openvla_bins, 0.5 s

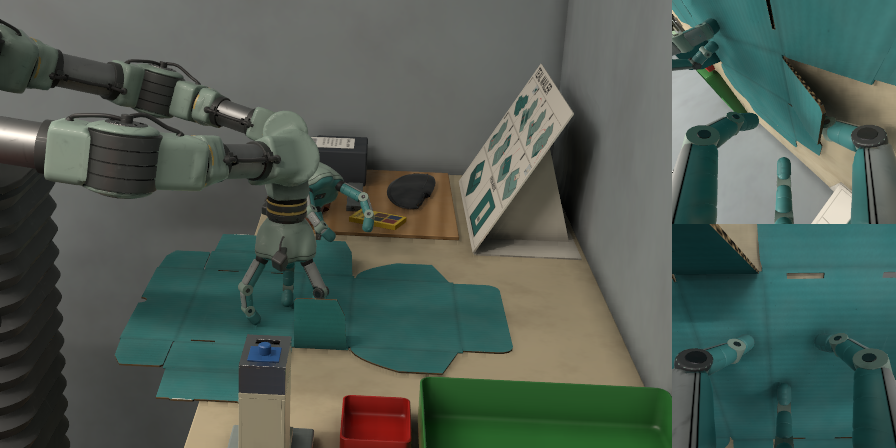R -78 130 1675, -4 94 34, -84 -21 51, 76, tips 0 -46 147, 41 23 146, -39 23 146. L 14 21 1871, 44 77 -46, -28 60 75, 66, tips 0 41 147, 35 -20 146, -36 -21 146. Base. Camera 707, 3 -94 -34

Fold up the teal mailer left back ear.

128 128 128 128 128 128 139 128 128 128 128 129 128 127 129 128 126 117 117 127 134 128 63 128 117 125 114 136 124 142 136 124 128 128 128
